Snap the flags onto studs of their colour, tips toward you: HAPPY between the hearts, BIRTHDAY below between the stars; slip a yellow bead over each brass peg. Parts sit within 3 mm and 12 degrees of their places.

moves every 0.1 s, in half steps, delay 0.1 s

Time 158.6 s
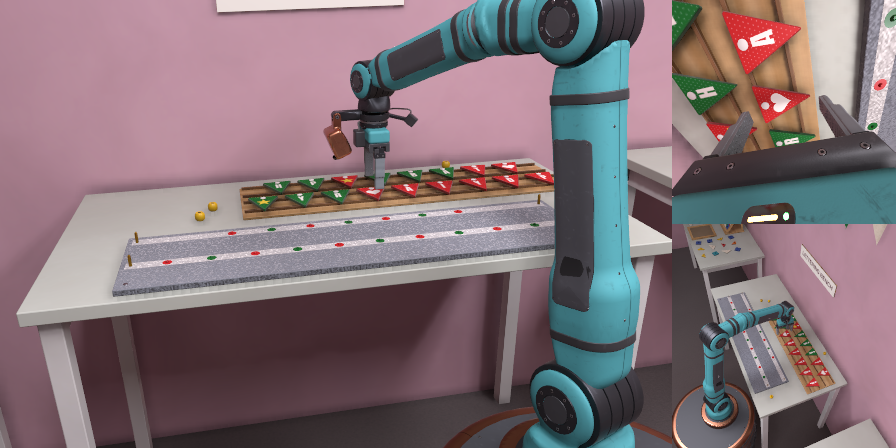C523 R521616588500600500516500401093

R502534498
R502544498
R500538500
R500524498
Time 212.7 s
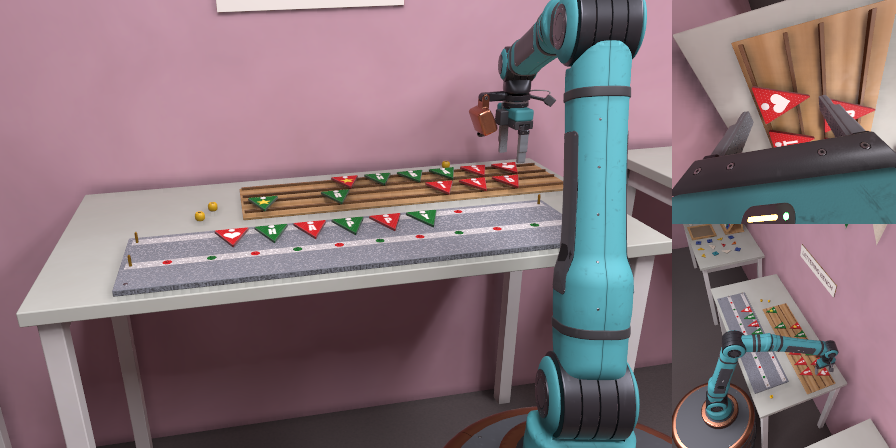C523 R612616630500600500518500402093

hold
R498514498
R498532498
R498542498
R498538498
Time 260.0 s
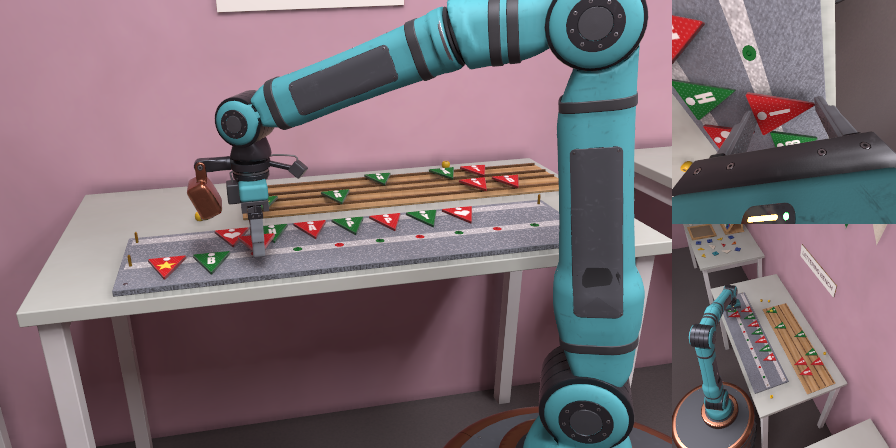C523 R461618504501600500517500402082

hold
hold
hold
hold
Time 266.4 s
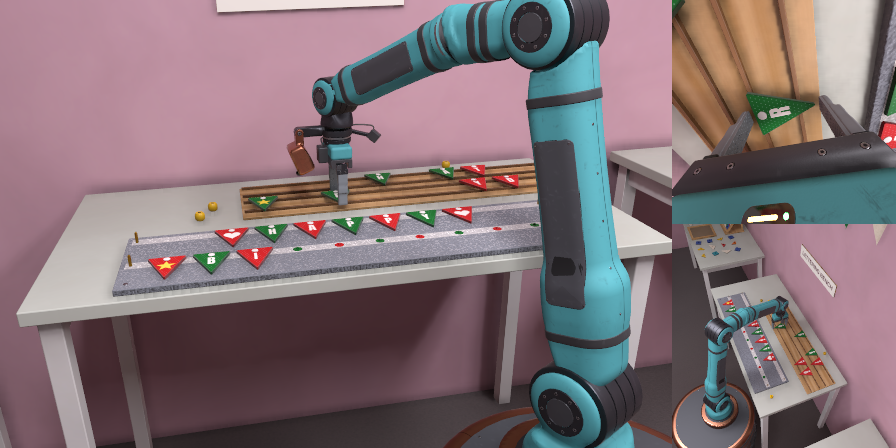C523 R500623584500600500518500402093

R502498498500500500460
R502498500500500500490
R502494500500500500490
R500480498500500500490
R500460490
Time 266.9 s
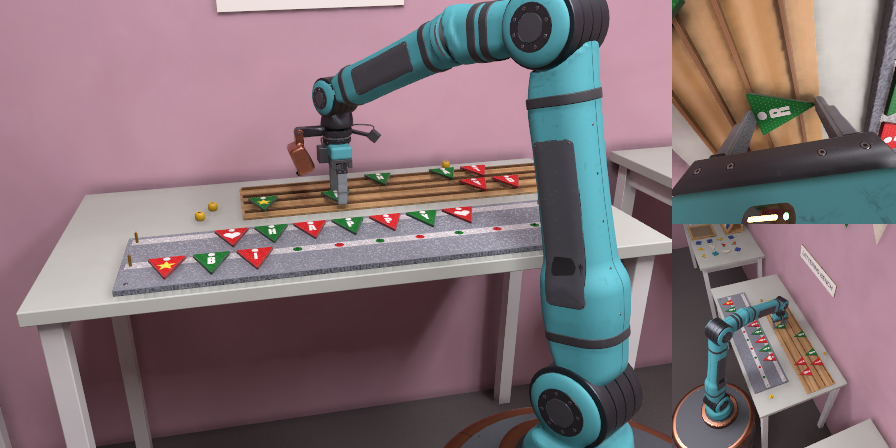C523 R500623584500600500518500402082

R493448462
R484444430
R476458400
R473474381
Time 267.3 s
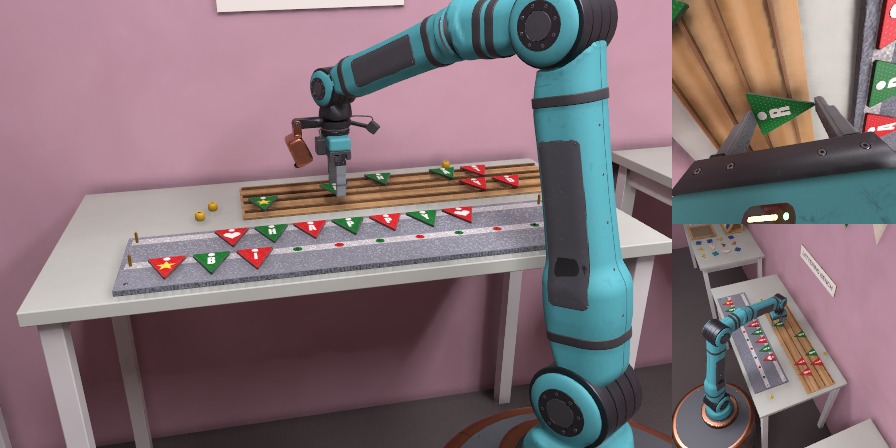C523 R498616577500600500518500402082

R471488371
R469494368
R470498366
R470498366
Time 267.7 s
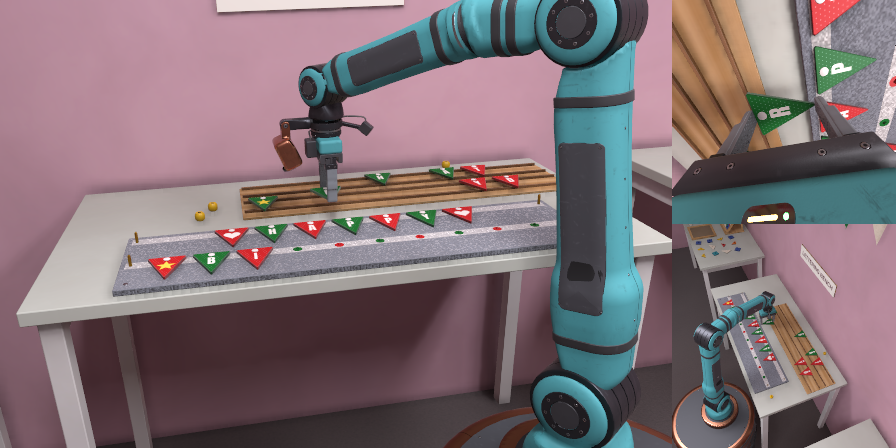C523 R493614557500600500518500402082

R470498366
R470498366
R469498368
R469498368
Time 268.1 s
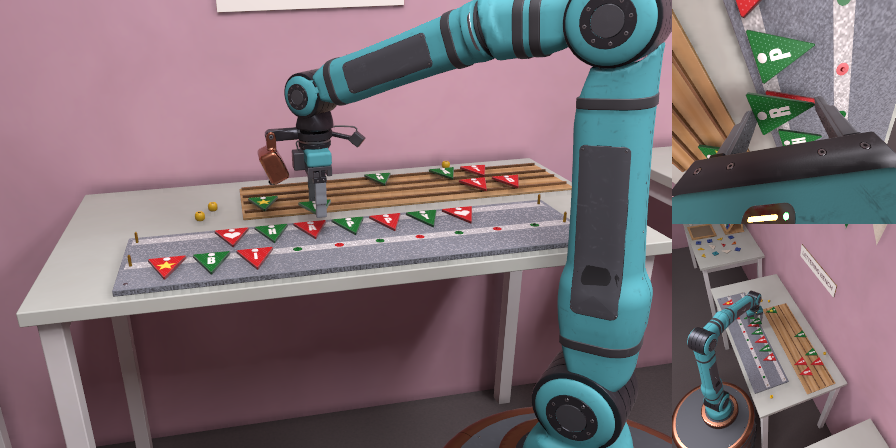C523 R488614538500600500518500402082

R469502368500502500500
R472508373
R478520398
R484528428
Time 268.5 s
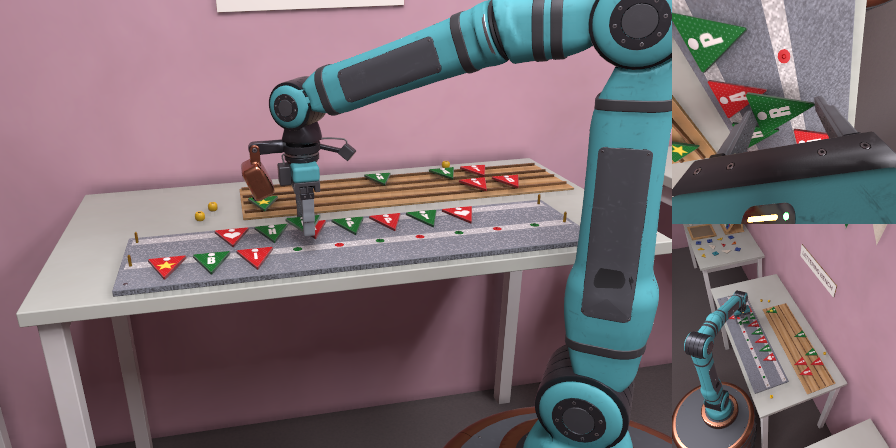C523 R483614517501600501517501402082

R493522460498500502500
R497512481
hold
hold
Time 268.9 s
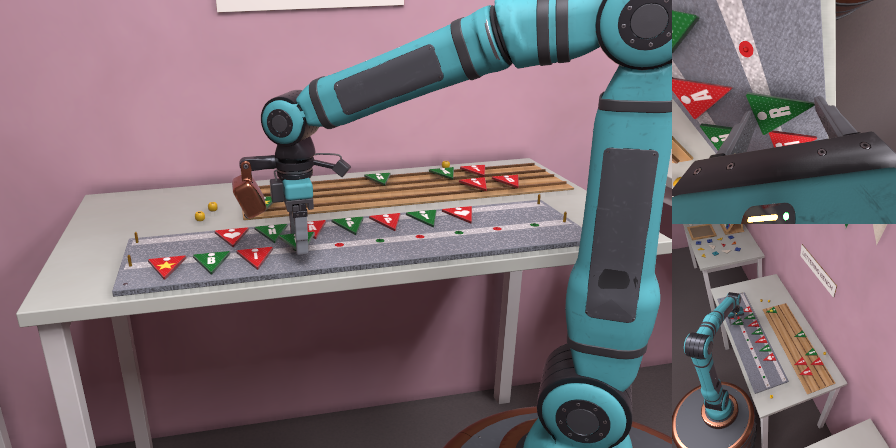C523 R481618507500600500517500401082

hold
R502510500
R502520500
R502526500
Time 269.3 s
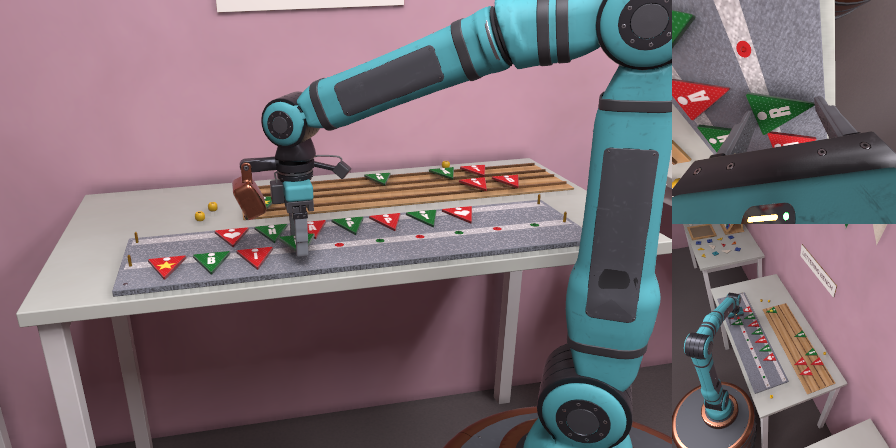C523 R481620507500600500517500401082

R502524500
R502526498498500500500
R502528498496500499500
R502522498
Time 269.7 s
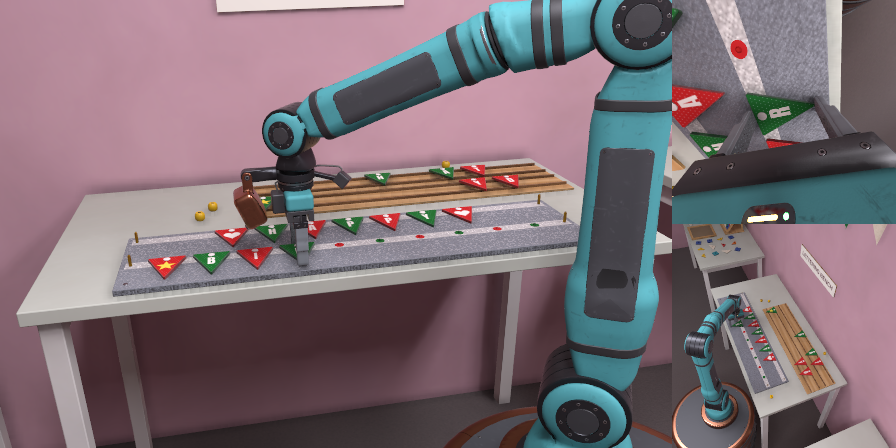C523 R481624507500600499517499401082

R502512500
R502502500498500500500
R502492500500500500500
R502490498
hold
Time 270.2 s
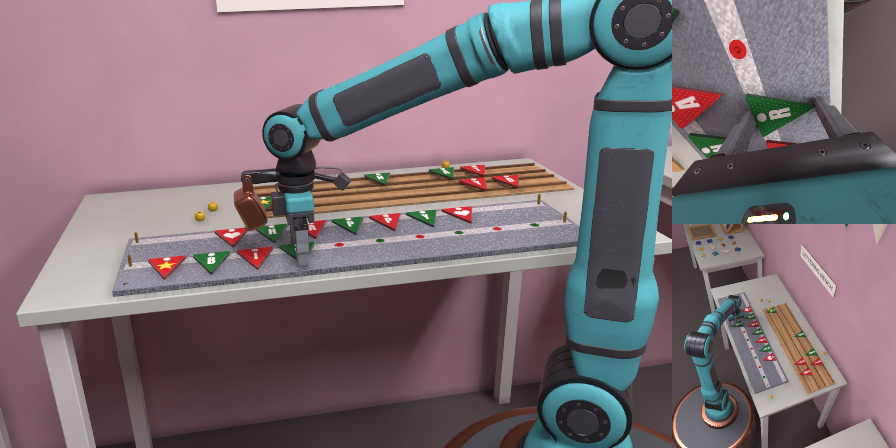C523 R481624508500600499517499401082

hold
hold
hold
R502496500500500500511
hold
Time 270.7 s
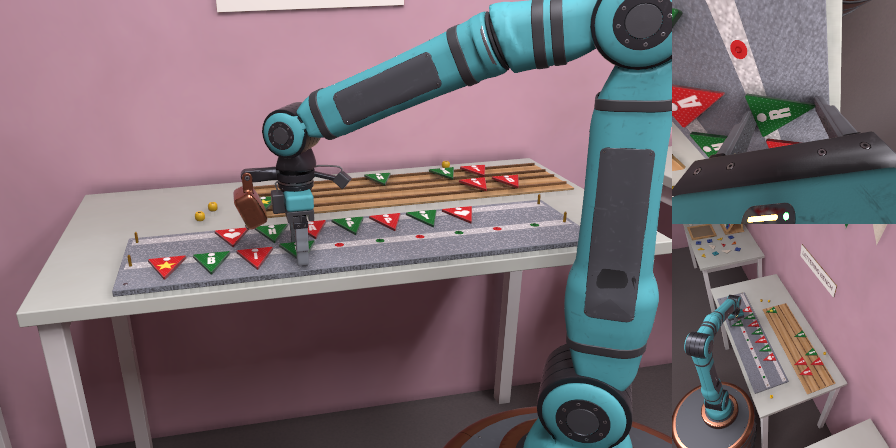C523 R481624507500600500517500401082

hold
hold
R502496498
R502484498
R502474500500500500460
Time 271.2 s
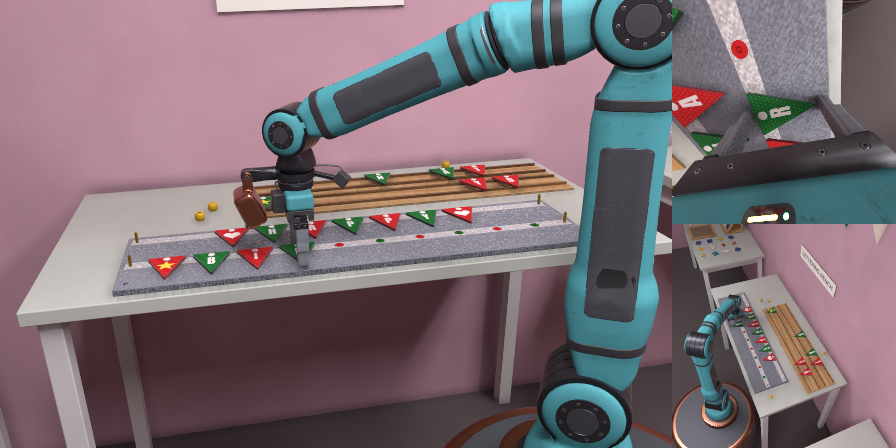C523 R481623508500600500517500401093

R500474514500500500460
R497484528500500500460
R493492539500500500460
R495498540500500500460
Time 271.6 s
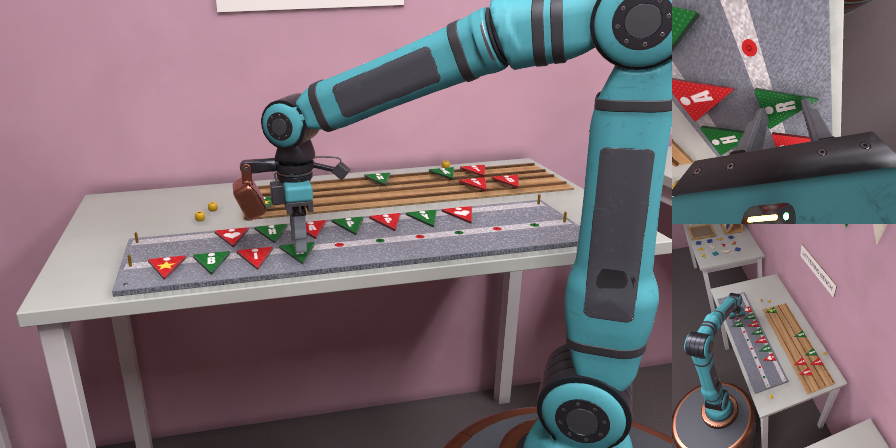C523 R480620511500600500517500402027

R497498530502500500473
hold
R501504504
R502512500
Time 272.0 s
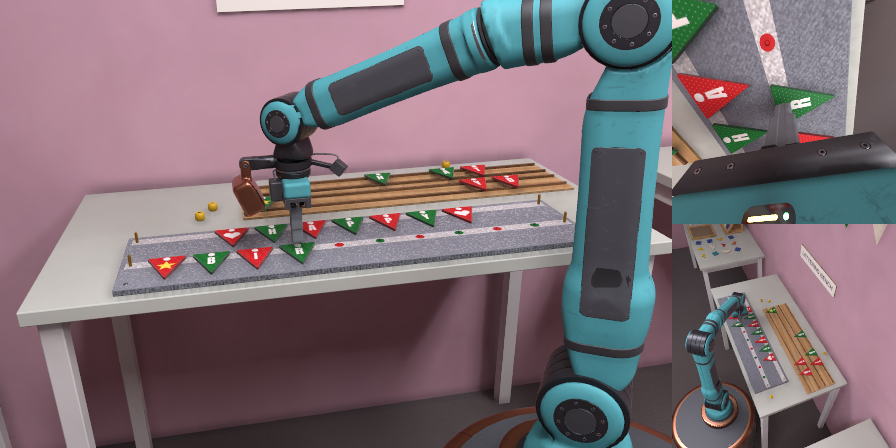C523 R479620515500600500517500401000

R502522500
R502526500
R502526498
R502530498
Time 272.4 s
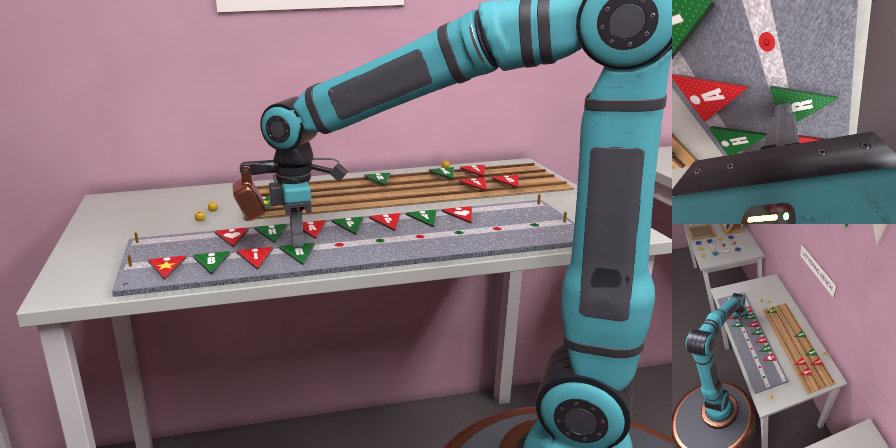C523 R479622515500600501517501402000

hold
R502528498
R502514498
R502500498
R502496498
hold
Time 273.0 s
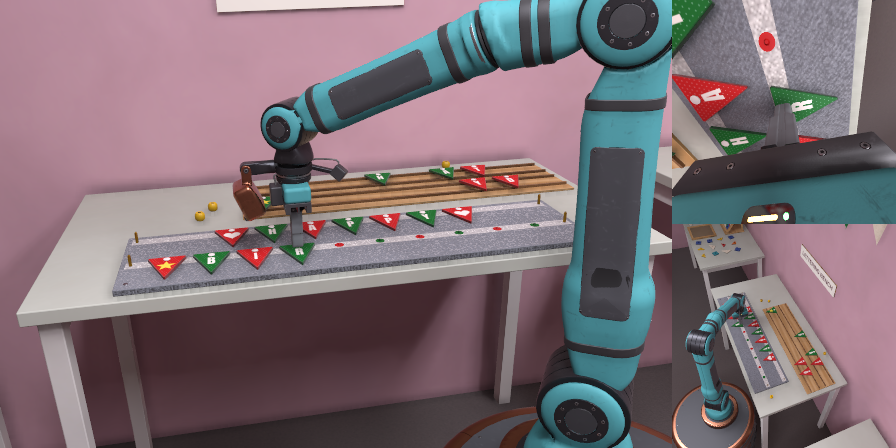C523 R479622515500600500517500402000

hold
hold
R504478501
R511458508
R533448530
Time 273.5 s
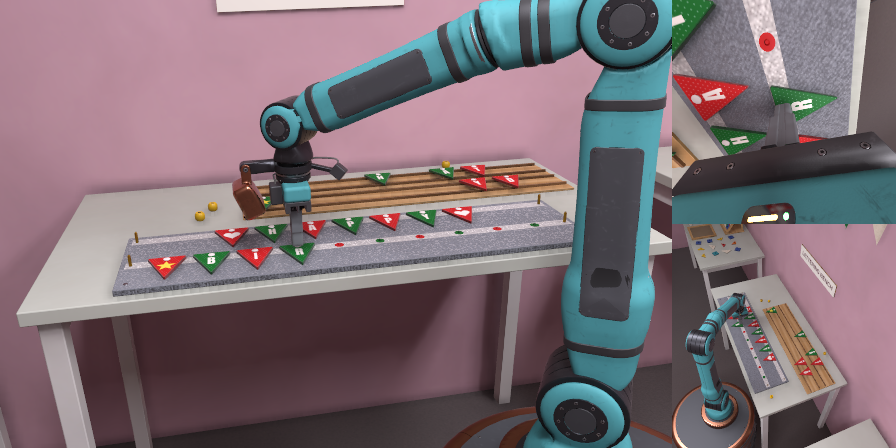C523 R480620515500600500517500402000

R559452557500500502540
R583468580500500500540
R595482594500500500540
R602492599500502500540
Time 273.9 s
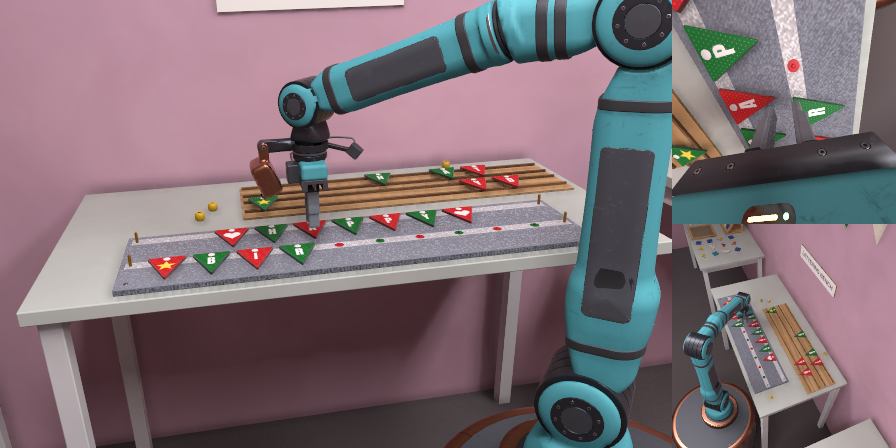C523 R491614526500600500517500402041

R604496600500502500540
R606498600500502500531
R605498601
R605498603
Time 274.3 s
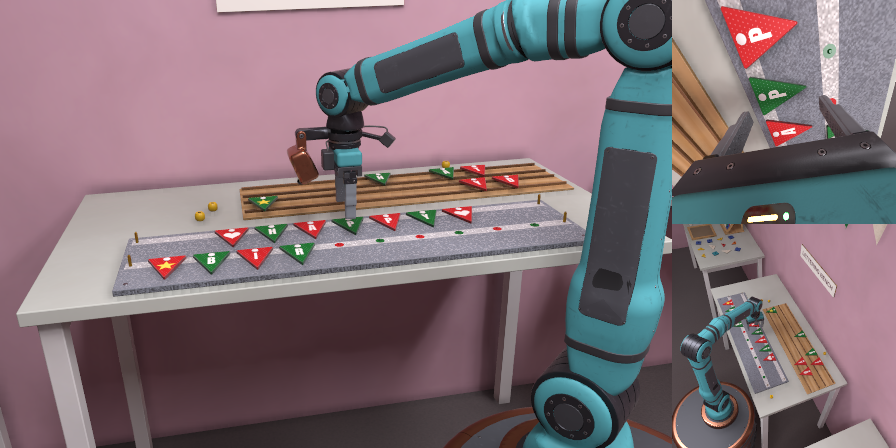C523 R505614541499600499516499401093

R605498602
R605498602
R605498600
R605498600
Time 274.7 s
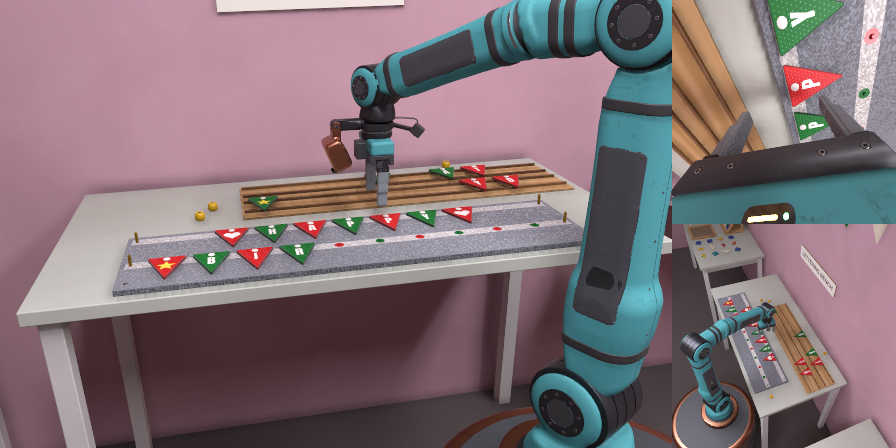C523 R524614560499600499516499401093

R605498602
R605500602
R605500602
R605498602
